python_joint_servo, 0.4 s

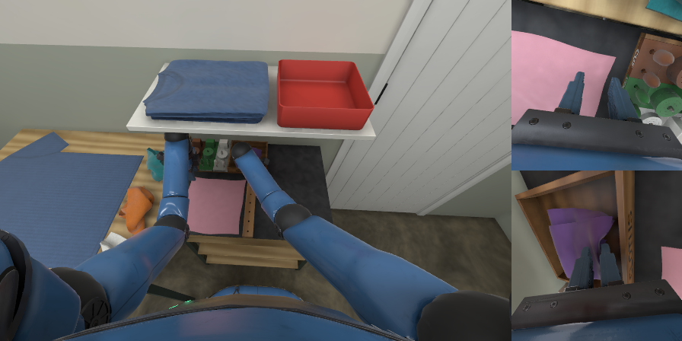R joints -30 40 48 -17 -62 -55, 688 76 44, 50 0 -87, -87 0 -50, 15. L joints 9 27 80 0 -107 -99, 588 296 72, 0 0 -100, 100 0 0, 38. Torso joints 619. Head 3 54. Camera 103 4 794, 58 3 -81, 5 -100 0
right.servo_j([-0.532, 0.697, 0.831, -0.292, -1.091, -0.958])
right.gripper.move(0.015)
left.servo_j([0.156, 0.479, 1.390, -0.001, -1.868, -1.726])
left.gripper.move(0.038)
torso.move(0.619)
head.move(0.051, 0.950)

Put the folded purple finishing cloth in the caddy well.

right.servo_j([-0.536, 0.671, 0.914, -0.286, -1.147, -0.971])
left.gripper.move(0.039)
head.move(0.053, 0.949)
